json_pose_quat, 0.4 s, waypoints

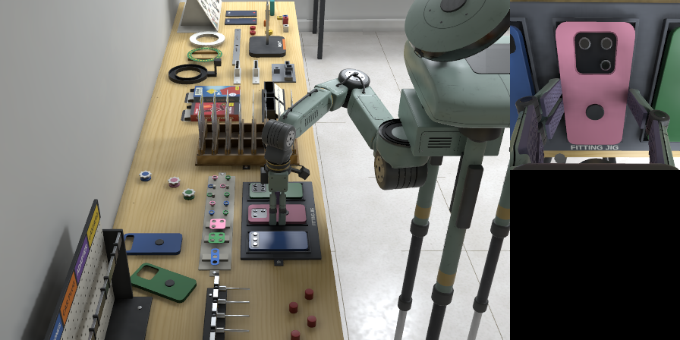R 536 -65 32, 1 0 -100, 0 -100 0, 78. Base. Camera 591 1365 1120, 0 -83 -55, -100 0 -1
{"arm": {"position": [0.536, -0.065, 0.032], "rotation": [0.002, 1.000, -0.001, 0.004], "gripper": 0.078}, "base": [0.000, 0.000, 0.000]}

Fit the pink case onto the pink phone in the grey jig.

{"arm": {"position": [0.537, -0.065, 0.016], "rotation": [0.001, 1.000, -0.001, 0.002], "gripper": 0.068}}
